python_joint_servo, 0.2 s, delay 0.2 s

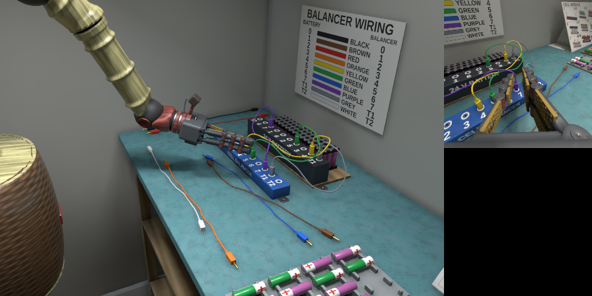R joints -10 -1 94 60 -127 56 -22, 695 -67 118, 81 -53 -27, -55 -84 0, 19. Torso joints 300. Base. Camera 239 -877 576, 38 80 -45, 90 -43 0
arm.servo_j([-0.176, -0.016, 1.639, 1.039, -2.222, 0.977, -0.390])
arm.gripper.move(0.019)
torso.move(0.300)
base.move(0.000, 0.000, 0.000)

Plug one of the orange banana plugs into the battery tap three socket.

arm.servo_j([-0.242, 0.059, 1.397, 1.070, -1.583, 1.038, -0.679])
arm.gripper.move(0.025)
